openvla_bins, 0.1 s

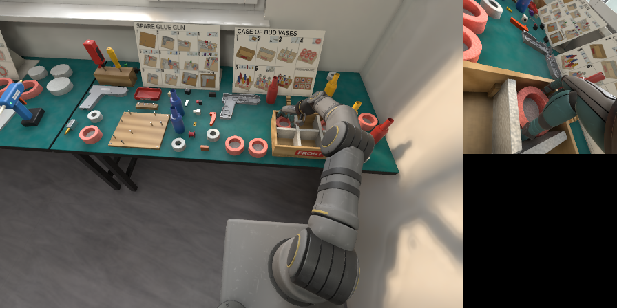R 240 -143 941, 1 54 84, -65 -63 42, 53, tips 13 -6 105, 13 82 106, 5 37 55. Base. Head 4 57. Camera 771, 0 -54 -84

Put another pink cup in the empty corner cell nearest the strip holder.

128 129 129 129 128 128 119 128 128 128 128 128 128 128 128 128 128 128 128 128 128
